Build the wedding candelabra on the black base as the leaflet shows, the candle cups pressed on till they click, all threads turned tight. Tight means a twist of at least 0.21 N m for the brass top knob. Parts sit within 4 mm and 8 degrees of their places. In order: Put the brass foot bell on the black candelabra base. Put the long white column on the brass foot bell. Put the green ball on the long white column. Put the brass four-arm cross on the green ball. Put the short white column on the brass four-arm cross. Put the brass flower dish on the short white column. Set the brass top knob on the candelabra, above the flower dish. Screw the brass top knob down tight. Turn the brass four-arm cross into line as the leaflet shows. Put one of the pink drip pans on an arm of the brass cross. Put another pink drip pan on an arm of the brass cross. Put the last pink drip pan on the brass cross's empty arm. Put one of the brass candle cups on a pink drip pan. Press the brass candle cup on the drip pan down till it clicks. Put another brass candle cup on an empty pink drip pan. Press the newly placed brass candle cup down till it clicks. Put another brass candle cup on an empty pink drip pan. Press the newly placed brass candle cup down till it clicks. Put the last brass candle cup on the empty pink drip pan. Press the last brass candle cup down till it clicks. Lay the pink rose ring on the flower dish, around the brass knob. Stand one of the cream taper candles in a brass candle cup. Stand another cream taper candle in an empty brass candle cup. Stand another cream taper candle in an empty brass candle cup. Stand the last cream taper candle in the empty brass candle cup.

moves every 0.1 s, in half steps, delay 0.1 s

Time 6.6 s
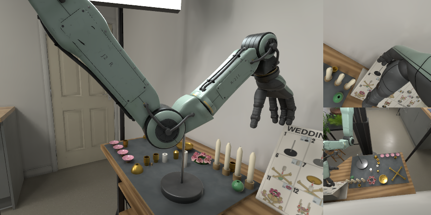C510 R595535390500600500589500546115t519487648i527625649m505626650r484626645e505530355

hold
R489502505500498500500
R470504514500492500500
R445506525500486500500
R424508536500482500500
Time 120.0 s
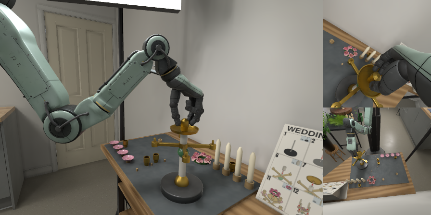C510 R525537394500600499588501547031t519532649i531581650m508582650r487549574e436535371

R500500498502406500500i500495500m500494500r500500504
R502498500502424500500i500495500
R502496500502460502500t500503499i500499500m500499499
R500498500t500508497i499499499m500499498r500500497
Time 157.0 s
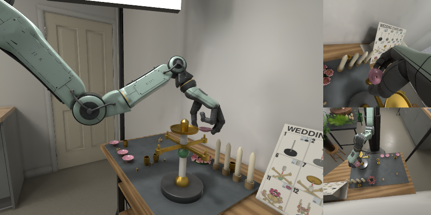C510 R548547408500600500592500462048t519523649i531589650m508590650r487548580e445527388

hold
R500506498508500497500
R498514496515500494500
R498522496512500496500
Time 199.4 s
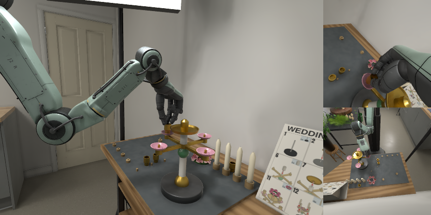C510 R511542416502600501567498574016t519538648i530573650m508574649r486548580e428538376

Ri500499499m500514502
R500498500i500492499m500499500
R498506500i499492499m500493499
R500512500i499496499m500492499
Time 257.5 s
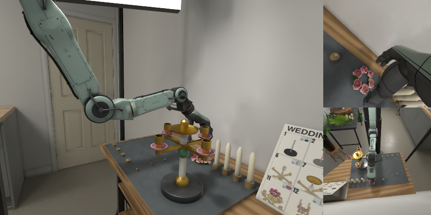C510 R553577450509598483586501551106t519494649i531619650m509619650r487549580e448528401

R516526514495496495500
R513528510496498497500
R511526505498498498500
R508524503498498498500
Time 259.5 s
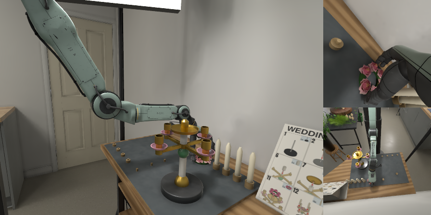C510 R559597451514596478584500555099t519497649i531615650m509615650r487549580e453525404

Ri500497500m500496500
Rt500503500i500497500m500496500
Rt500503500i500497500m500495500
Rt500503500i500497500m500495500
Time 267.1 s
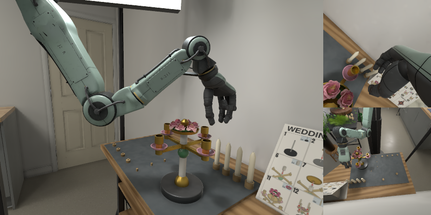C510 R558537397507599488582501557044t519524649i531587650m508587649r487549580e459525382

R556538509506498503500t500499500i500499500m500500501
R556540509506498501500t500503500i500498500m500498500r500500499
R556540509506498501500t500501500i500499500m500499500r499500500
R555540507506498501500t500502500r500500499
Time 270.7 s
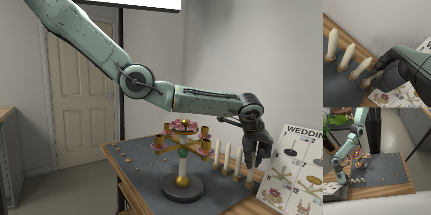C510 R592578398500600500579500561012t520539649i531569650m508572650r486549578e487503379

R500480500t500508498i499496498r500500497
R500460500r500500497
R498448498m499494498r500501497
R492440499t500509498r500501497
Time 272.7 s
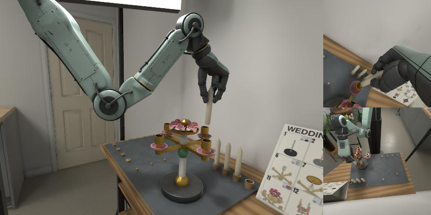C510 R549518408501600500589499547011t520540649i531568650m508571650r486551567e464522385

hold
R500502500
hold
R498508502498500498500
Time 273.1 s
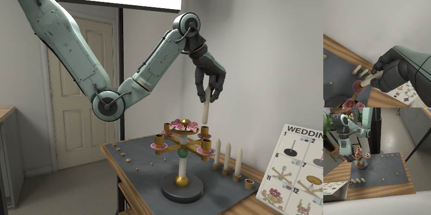C510 R547518408501600500589500546011t520540649i531568650m508571650r486551567e463522386

R496518502496500497500
R496526502498500496500
R500528502
R500530500
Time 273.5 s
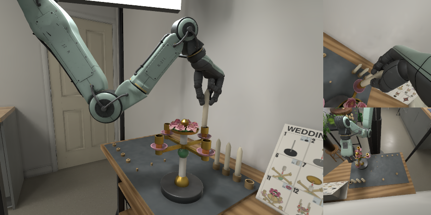C510 R547521409502600498589499546011t520540649i531568650m508571650r486551567e460524386

R500528498
R500520500
hold
hold
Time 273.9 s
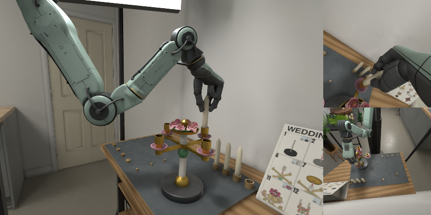C510 R547527409503600498589499546011t520540649i531568650m508571650r486551567e457526386

hold
Rt501510497i499497499
R500500500t500504499i499499500m500497499
Rt500499500i500501500m500501500
hold
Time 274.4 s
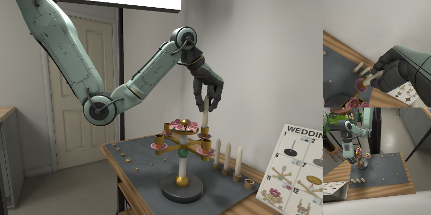C510 R547527409503600498589499546012t520539649i531569650m508572650r486551567e457526386

Rm500501500
Rt500499500i500501500m500501500
Rt500498500i500502500m500502500
Rt500494500i500507500m500506500r500499502
Rt500492500i500510500m500509500r500498506
Rt500495500m500506500r500497508
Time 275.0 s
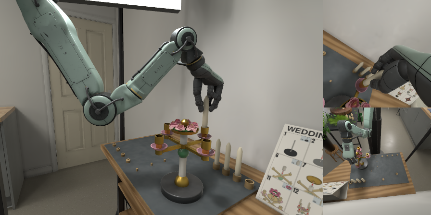C510 R547527409503600498589499546019t520536649i531572650m508575650r486551567e456526386

Rm500502500r500498508
Rt500501500r500499506
R501494496r500500504
R505476489
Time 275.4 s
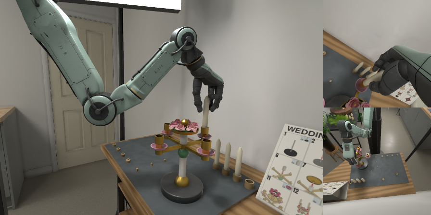C510 R547527409503600498589499546031t520531649i531580650m508581650r487548577e456526386

R510456481i499500500
R515440474r500500501
R521434473
R534440480
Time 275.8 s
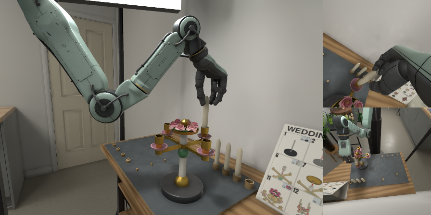C510 R549518405503600498589498546030t520532649i531581650m508581650r487548579e463523385

R545454488
R548478500
R543494509
R523500507
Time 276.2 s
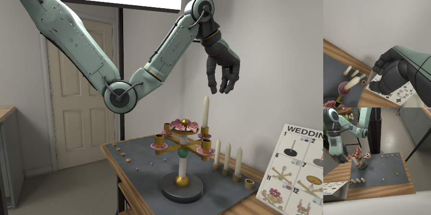C510 R558508402502600498589499546030t520532649i530581650m508581650r486548580e474515384

hold
R498500500500500498500
R498500500
Ri500501500
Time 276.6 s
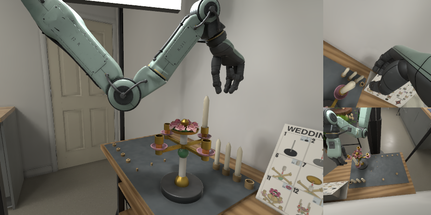C510 R561508403503600498589499546030t520532649i530581650m508581650r486548580e476514384

Rt499493501i499509502m499494496
Rt499479502i496524503m498479479
Rt500465500i496536500m499471456
Rt500464497i492533496m501479453
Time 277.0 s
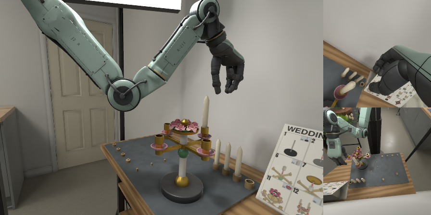C510 R561508403503600498589499546039t519524650i529591652m507572643r486548580e476514384

Rt501475496i493520495m501496467
Rm501499485
Rm500500494
Ri499501500m500500495
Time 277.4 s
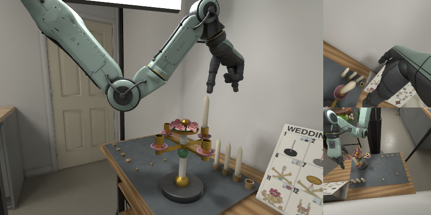C510 R561508403503600498589498546081t520488648i521624648m508553594r486548580e476514384

hold
Rt500502501i500498501
R502504500t500509502i500489502
R504508499502502502500t500513501i500486501
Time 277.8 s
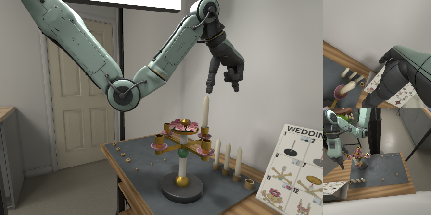C510 R561508403503600498589498546083t520487647i520625648m508553589r486548580e476514384

R508514499504502501500t500514501i500486501
R512520498506502501500t500510500i500489500
R514526498508502503500t500509500i500490500
R518532500511504505500t500510500i500489500
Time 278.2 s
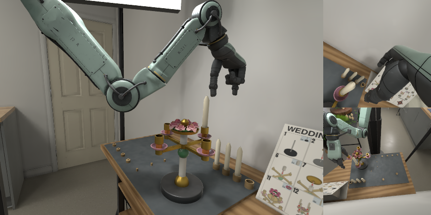C510 R563511403502600500589498545059t520503649i520607650m508553589r486548580e475514383

R520536499511504505500t500510500i500489500
R520538499511504505500t500510500i500489500
R520538499511504505500t500509500i500489500
R520538499512504502500t500509500i500494500
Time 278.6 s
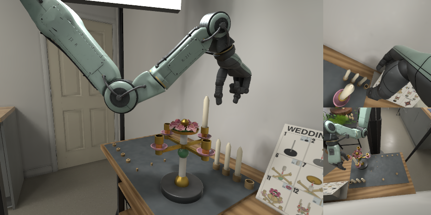C510 R567519403498600508590499543040t520514649i520594650m508553589r486548580e474515382

R520538499512504502500t500510500i500495500
R520540499513504504500t500499500i500498500
R522540497511504505500t500503499i500493499m500500499r500500499
R522538497511504505500i499498500m500500501r500501500
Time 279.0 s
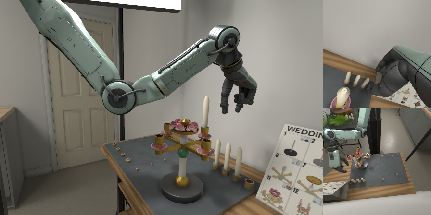C510 R571528404494598518592498540026t520524649i520587650m508553589r486548580e474515380

R520538499510504503500t500505500i500498500m500500501r500500501
R520538499512504502500t499500500r500500501
R520538499513504504500t500503500i500495499m500500499r500500499
R520538497511506505500t500501500i499500500m501500500r500500499
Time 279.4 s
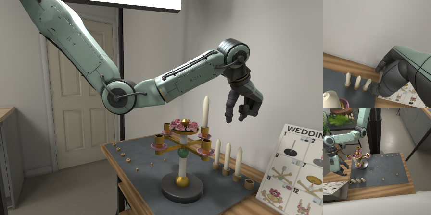C510 R576537404491596527593498537023t520526649i520584650m508552590r487548580e475515378

R522538497511506505500t500502500i500498500m501500500
R522540499510504503500t500505499i500496499m500500499r500500499
R520538499512504502500t500501500i500501500m499500500r500500501
R518538500513504504500r500500501
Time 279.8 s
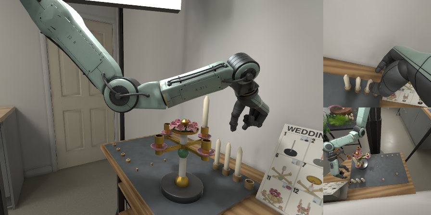C510 R581545404488593535594499534019t520528648i520581650m508552589r487548579e477513376

R520538499511504505500m500500501
R520540499510504503500
R516540500508504503500
R512538502506504501500
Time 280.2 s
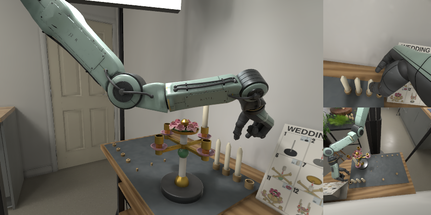C510 R585554404486589544595499532020t520529649i520583650m508552589r487548580e480510375

R507534505504504501500
R501528504
R501520504
R501516504
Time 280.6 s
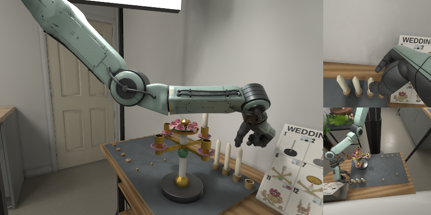C510 R587561405485587547595500530020t519529649i520584650m508552589r487548580e482508374

R500510502
hold
R498500500
hold
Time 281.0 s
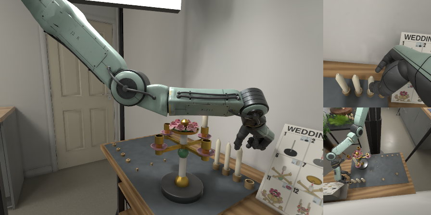C510 R587564405486587547596500530020t519529649i520584650m508552589r487548580e482508374

hold
R500508502502500500500
R499522506
R497536508
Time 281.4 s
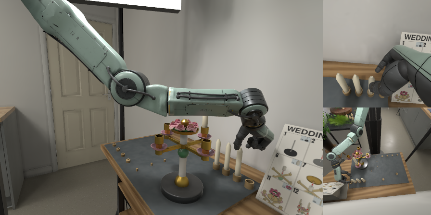C510 R586564405486587547596500530020t520529649i520584650m508552589r487548580e482508374

R495542511
R495542511500498500500
R497536508
R499526506t500504500i500497500
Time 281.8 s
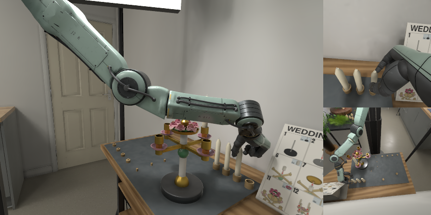C510 R586573408485587548595500530020t519529649i520584650m508552589r487548580e483507375

R498514502500502500500t500505500i500495500
R500504500t500505500
R500500500500500500500t500504500i501495500
Rt500504500i501495500
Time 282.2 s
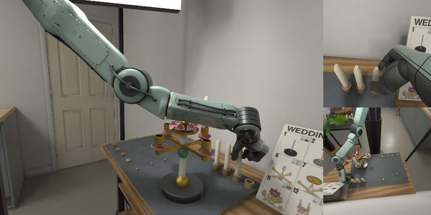C510 R585577408485586548595500530014t520533649i520580650m508552589r487548580e484506375

hold
Rt500503500i500495500
Rt500504500i500495500
Rt499500500i500499500
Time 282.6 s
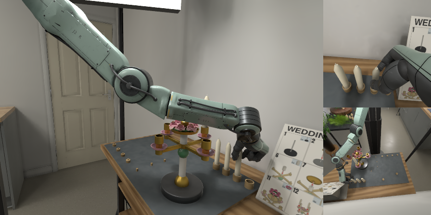C510 R585577408485586548595500530008t520537649i521575650m508552589r487548580e484506375

Rt500504499i501497499m500500499r500500499
Rt500508497i501493497m500500496r500500496
Rt501510497i501491497
Rm500500496r500500496
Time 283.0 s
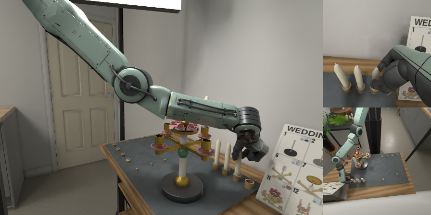C510 R585577408485586548595500530006t519538648i521574650m508552588r487548578e484506375

Rt501509498i501491498m500500496r500500497
Rm500500496r500500497
R500486500m500500496r500501497
R500466500m500500496r500501497
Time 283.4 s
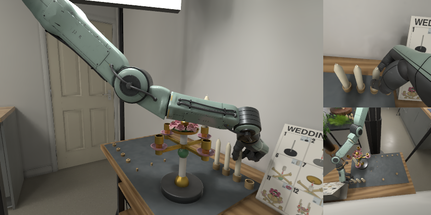C510 R585577408485586548595500530006t519538648i521573650m508553583r487549574e484506375

R498448500
R496438501m500500497r500501497
R492430501500502500500m500501497r500501497
R486422502500504500500
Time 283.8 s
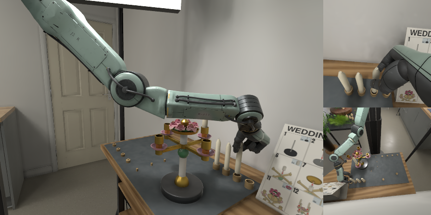C510 R585566408485587548595499530006t519538648i521573650m508553579r486550570e481509376

R478416505500504502500m500501498r500501498
R473408509502506502500
R468404514
R460408519500502502500
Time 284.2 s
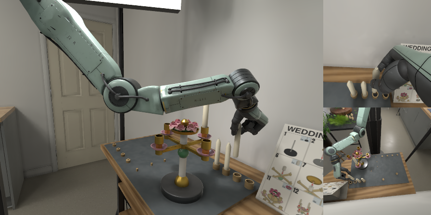C510 R581548409488587549597499526006t519538648i521573650m508554576r486551567e475514377

R457408524500502502500
R453410526
R451412526500500502500
R443420525500502502500
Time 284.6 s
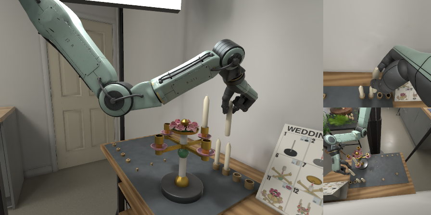C510 R572527414489587549597499523006t519538648i521573650m508554576r486551567e472517379

R430432521
R415452513502502502500
R404470506502504502500
R397492501500502502500
